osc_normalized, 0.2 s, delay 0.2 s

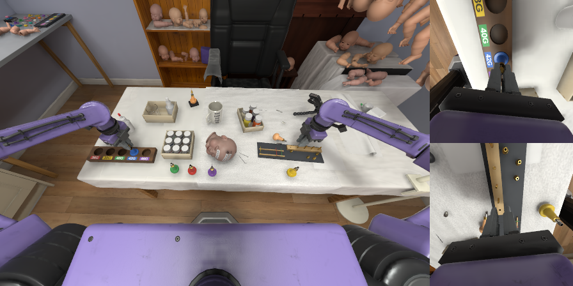R 479 -411 78, 0 3 -100, -100 1 1, 14. L 455 397 90, 0 0 -100, 96 -29 0, 10. Base. Head 0 58. Camera 117 -1 652, 53 0 -85, 0 -100 0

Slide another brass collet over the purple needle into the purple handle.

[0.000, 0.000, 0.000, 0.000, 0.000, 0.000, 0.69, -0.003, -0.004, 0.000, 0.003, -0.002, -0.674, 1.00, 0.000, 0.000, 0.000, 0.000, 0.000]
